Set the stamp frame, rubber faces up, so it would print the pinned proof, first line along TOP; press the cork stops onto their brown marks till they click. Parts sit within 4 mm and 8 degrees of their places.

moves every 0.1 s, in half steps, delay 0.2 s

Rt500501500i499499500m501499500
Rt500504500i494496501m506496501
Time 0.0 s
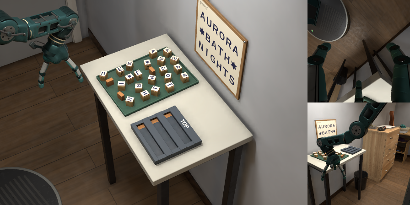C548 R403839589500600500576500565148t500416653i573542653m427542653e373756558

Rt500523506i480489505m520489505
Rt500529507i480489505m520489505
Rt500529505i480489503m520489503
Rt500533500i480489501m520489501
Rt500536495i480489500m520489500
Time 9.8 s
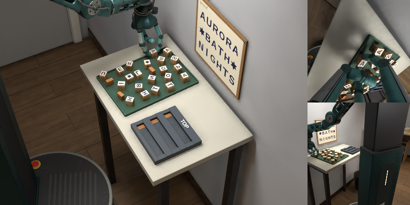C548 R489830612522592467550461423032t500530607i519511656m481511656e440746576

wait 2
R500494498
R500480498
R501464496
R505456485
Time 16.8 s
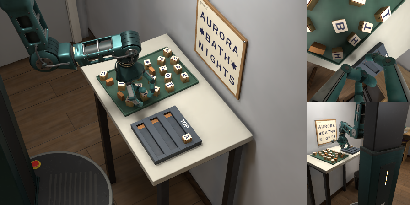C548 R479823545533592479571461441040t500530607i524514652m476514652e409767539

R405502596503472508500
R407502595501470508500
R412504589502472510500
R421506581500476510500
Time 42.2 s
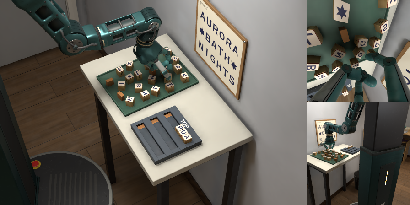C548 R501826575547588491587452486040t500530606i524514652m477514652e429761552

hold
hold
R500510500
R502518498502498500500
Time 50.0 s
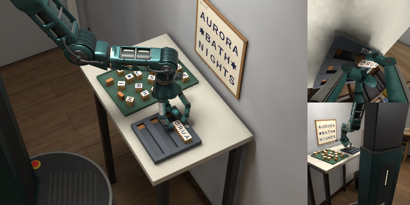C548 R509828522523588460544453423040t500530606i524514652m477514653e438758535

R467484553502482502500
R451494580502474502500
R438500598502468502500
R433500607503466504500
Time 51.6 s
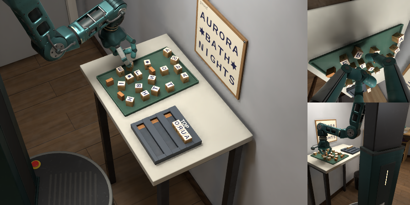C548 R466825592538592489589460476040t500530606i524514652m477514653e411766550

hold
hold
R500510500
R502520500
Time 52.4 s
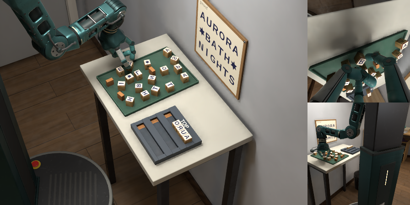C548 R466829593538592490589461478040t500530606i524514652m477514653e411766550

hold
R500502500
hold
hold
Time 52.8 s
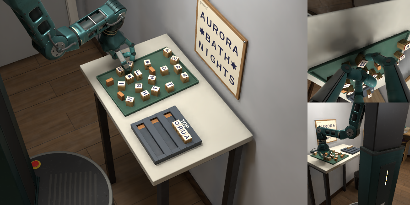C548 R466831593538592490589461478040t500530606i524514652m477514653e411766550

Ri491495500m509495500
Ri492495501m508495501
Ri492495501m509495501
Ri492495501m509495500
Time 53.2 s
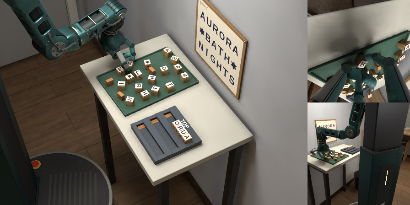C548 R466831593538592490589461478034t500530606i520512653m480511653e411766551

Ri491495500m510494499
Ri490494499m512493497
Ri488493497
hold
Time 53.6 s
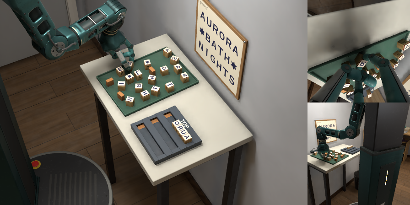C548 R466831593538592490589461478033t500530606i519511657m481511656e411766551

hold
R500492498
R500480498
R504466497502496498500
R506458489505490495500
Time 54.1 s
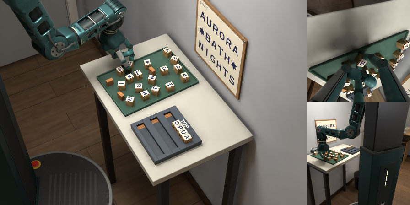C548 R466829593538592490589461478032t500530606i519511658m481511657e411766550

R516464463505470491500
R528476438504448487500
R540490418500432486500
R547498409495424485500
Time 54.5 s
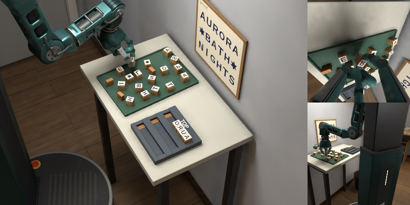C548 R468822588543590500590457491032t500530606i519511658m482511657e409767547

R549502406492422487500
R551500406486420490500
R554498405483418493500
R560498404481416495500
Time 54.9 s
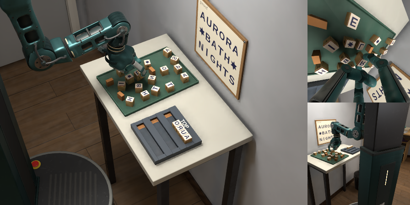C548 R478821569545586523576449540032t500530606i519511658m482511657e404768540

R564498401481414495500
R567496397481408495500
R571496394480404500500
R573498398480404503500
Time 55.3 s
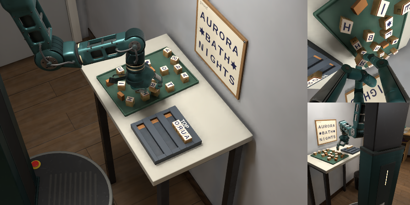C548 R492820546525589539525456586032t500530606i519511658m482511657e416766538

R573500404483408507500
R561500420488424510500
R547502443494444511500
R527512471498468511500
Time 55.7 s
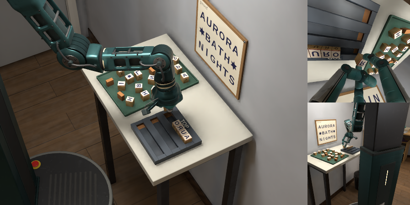C548 R505820528498593537473464589032t500530606i519511658m482511657e433760533

R510520488499486506500
R502522500498496502500
R500518502
R500512502
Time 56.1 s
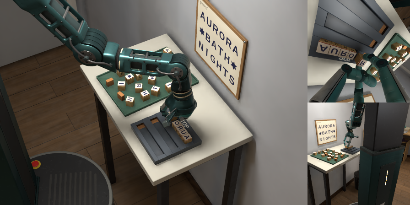C548 R509824522483593534457462582032t500530606i519511658m482511657e446752529

hold
hold
hold
R504500497500498500500
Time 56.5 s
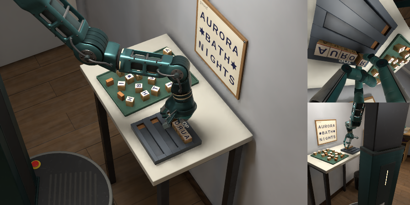C548 R509826522483593533457463582032t500530606i519511658m482511657e447752529

R505504493500498502500
R505508493500498502500
R501510496
R502510498
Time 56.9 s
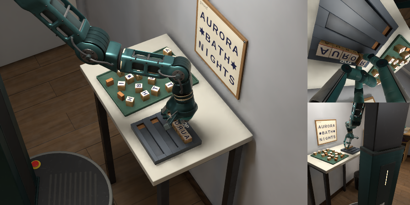C548 R509827521482593533456462582032t500530606i519511658m482511657e449750528

R502508498
R502506498
R502504498
hold
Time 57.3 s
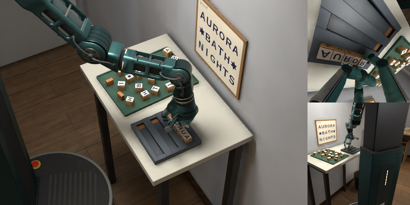C548 R510828521482593533456462582032t500530606i519511658m482511657e450749528

R502502498
hold
hold
hold
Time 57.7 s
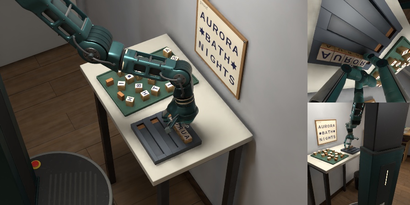C548 R510829520482593533456462582032t500530606i519511658m482511657e451749527

R500500500
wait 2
Ri504503498m498501500
Ri508505499m496502500
Rm495503500
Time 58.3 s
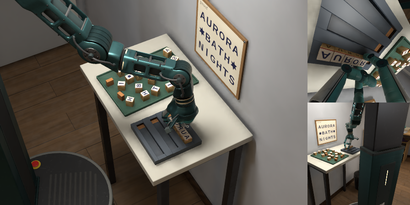C548 R510829520482593533456463582032t500530606i519511658m481511657e451749528

Ri508505498
R500500500i504502497m498501498
Ri499500497
Ri496498497m499501497
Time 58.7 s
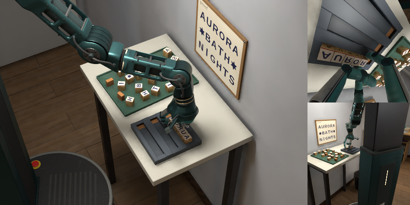C548 R510829520482593533456463582042t500530606i527516656m477513657e451749527

Rm499500497
Ri497498499
hold
hold
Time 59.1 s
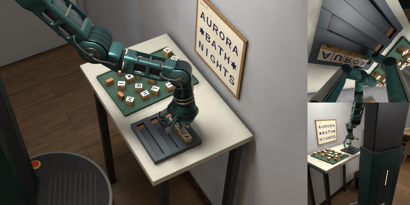C548 R510829520482593533456463582040t500530606i525514652m477513653e451749527

hold
R500490500
R498480502
R498476513500506500500
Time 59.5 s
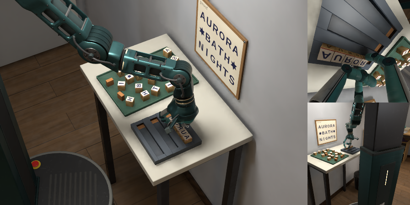C548 R510829520482593533456463582040t500530606i524514652m477514652e451749527

R497478529500512500500
R493486564500526500500
R490494595500542500500
R488500618502550502500
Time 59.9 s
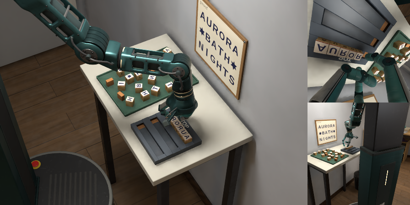C548 R510824525485593534462463585040t500530606i524514652m477514652e448751529

R486500628502554502500
R484500631502556502500
R486500630502556500500
R487502632502556500500
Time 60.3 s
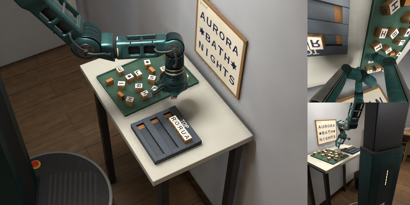C548 R507824551498593538496462593040t500530606i524514652m477514652e442755539

R489500634502558500500
R489500636502558500500
R489500634502556502500
R489502624502552502500
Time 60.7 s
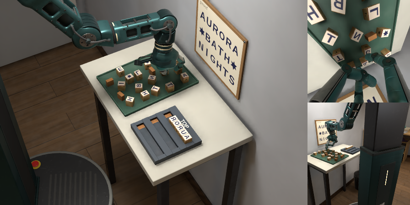C548 R504824579515592535534462586040t500530606i524514652m477514652e440756551

R491504609502544500500
R495508574502530500500
R499510539502518500500
R500506514
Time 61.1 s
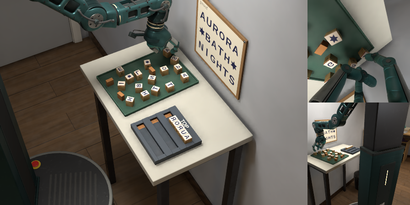C548 R502825605526592528562462569040t500530606i524514652m477514652e443750565

hold
hold
hold
R502510500
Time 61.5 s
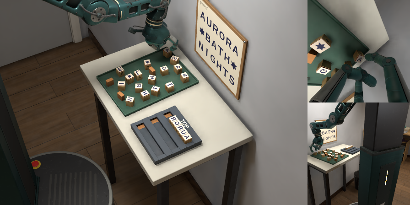C548 R502826608528592527565461565040t500530606i524514652m477514652e445747569

R504520499
R502522498
R500518498
R500512500
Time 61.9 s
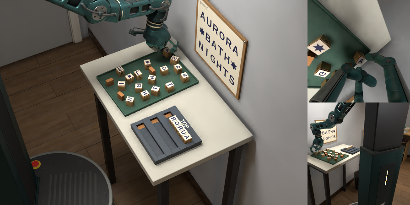C548 R502829608528592527565461565040t500530606i524514652m477514652e446746569

R500508500
R500504500
hold
hold
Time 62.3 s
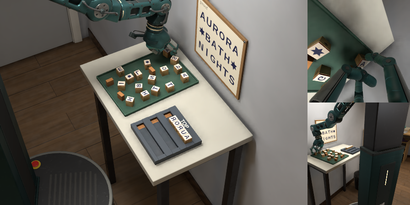C548 R502831607528592527565461565040t500530606i524514652m477514652e447744570

hold
Ri491495500m509495500
Ri492495501m508495501
Ri492495501m508495501
Ri492495501m509495500
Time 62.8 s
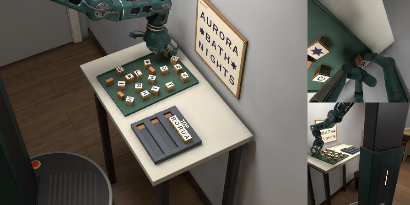C548 R502831608528592527565461565035t500530606i521512653m479512653e448744570

Ri491495500
Ri490494499m511494498
Ri488493496m511494497
Ri488493496
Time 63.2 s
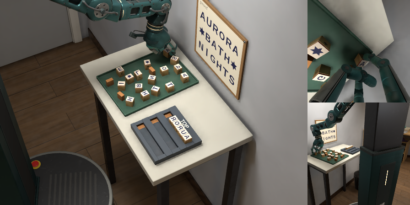C548 R502831608528592527565461565033t500530606i519511657m481511656e447744570

hold
hold
hold
R500492500
R500480500500502500500
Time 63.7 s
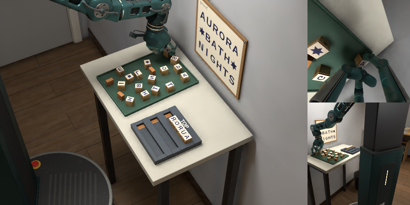C548 R502831608528592527565461565032t500530606i519511657m481511657e447744570

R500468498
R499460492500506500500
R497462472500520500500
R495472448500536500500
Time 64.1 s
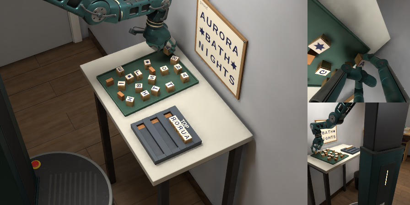C548 R502826607528592527566461564032t500530606i519511658m481511657e445747569

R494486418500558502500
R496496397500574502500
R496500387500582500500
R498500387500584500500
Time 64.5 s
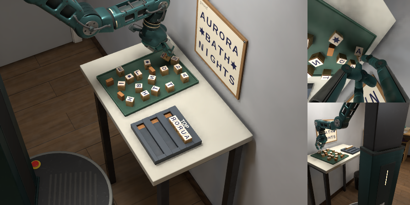C548 R502821591536592514586461532018t500530606i509505654m490506654e438755558

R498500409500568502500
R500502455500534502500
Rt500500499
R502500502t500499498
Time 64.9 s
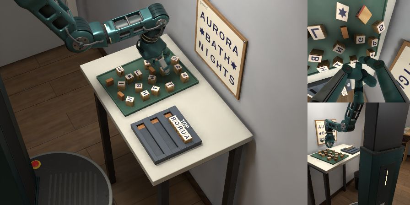C548 R501820572538593497592462490016t500530607i508504653m492505653e434759551

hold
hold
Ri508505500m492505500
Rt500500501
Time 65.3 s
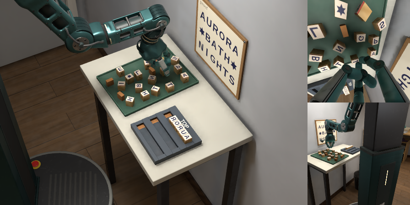C548 R502821572538593496592462490015t500529605i508504653m492505653e434759550

Ri508505499m492505499
Rt500501502i508505499m491505499
Ri509505500m491505500
hold
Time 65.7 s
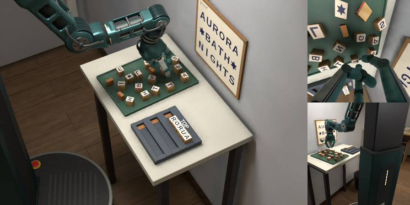C548 R502821572538593496592462490027t500529605i515509653m484509652e434759550

Ri505503500
hold
hold
hold
hold
